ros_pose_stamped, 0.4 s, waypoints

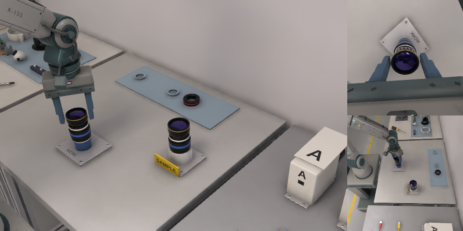R 389 36 104, 0 1 -100, -83 56 0, 59. Camera -23 -741 683, 56 59 -58, 70 -72 -6
pose: {position: {x: 0.3888, y: 0.0358, z: 0.1038}, orientation: {x: -0.470, y: 0.882, z: 0.003, w: 0.000}}
gripper: {position: 0.0590}

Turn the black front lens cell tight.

pose: {position: {x: 0.3886, y: 0.0357, z: 0.1036}, orientation: {x: -0.816, y: 0.578, z: 0.001, w: 0.002}}
gripper: {position: 0.0595}
